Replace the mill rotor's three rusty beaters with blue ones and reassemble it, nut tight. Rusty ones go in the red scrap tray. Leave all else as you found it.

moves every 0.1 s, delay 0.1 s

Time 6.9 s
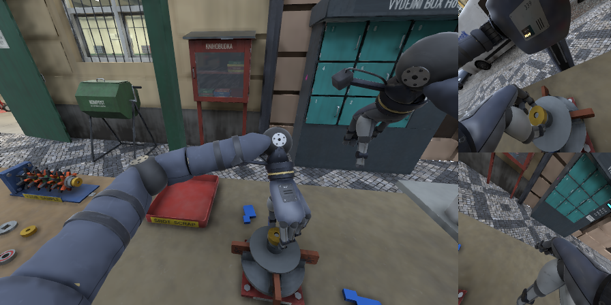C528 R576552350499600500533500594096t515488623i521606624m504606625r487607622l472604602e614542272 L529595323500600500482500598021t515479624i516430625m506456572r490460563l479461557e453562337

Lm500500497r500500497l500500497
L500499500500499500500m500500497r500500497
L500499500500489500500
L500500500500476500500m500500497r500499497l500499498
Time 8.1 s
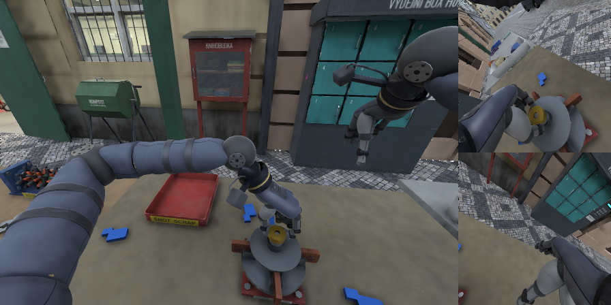C528 R576550350499600500533500594096t515488623i521606624m504606625r487607622l472604602e614541272 L529593323500600500401500515021t514478624i514430625m506455563r490459557l478459551e428553334

L500499499500460500500
L500499499500464500500t504463487i507537484r500499500
L500499499500476500500t502482496i503518495
L500499500500490500500t501500500i500499500r500501500
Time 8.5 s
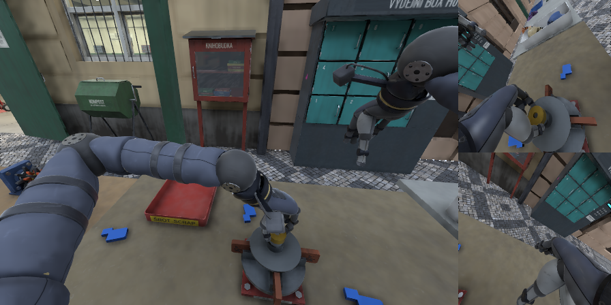C528 R576550350499600500533500594096t515488623i521606624m504606625r487607622l472604602e614541272 L529593323500600500408500461021t513478624i514430625m506455563r490458556l478458551e427546333

Lt501501500i500498500r500501500
Lt501503500i500497500
Lt501503500i500497500
Lt501509500i500492500m500501504r500500503l500501503
